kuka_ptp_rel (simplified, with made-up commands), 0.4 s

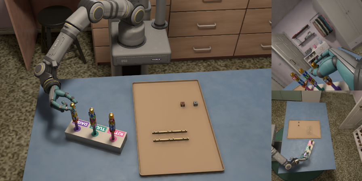R joints 48 57 5 67 -85 -70 143, 604 -247 1014, 47 88 -6, 88 -47 -1, 11, tips 13 23 104, 13 56 105, 6 37 61. Torso joints 514. Base. Camera 1371 -81 1852, -70 5 -71, 8 100 0

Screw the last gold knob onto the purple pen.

PTP_REL {A1 0.06, A2 -0.84, A3 0.11, A4 1.52, A5 0.78, A6 0.80, A7 -0.87}
GRIP(4.6)
SET_thumb({thumb_x -1.2, thumb_y 3.8, thumb_z 0.0})
SET_index({index_x 0.0, index_y -4.9, index_z 0.0})
SET_middle({middle_x 0.0, middle_y -1.1, middle_z 0.6})
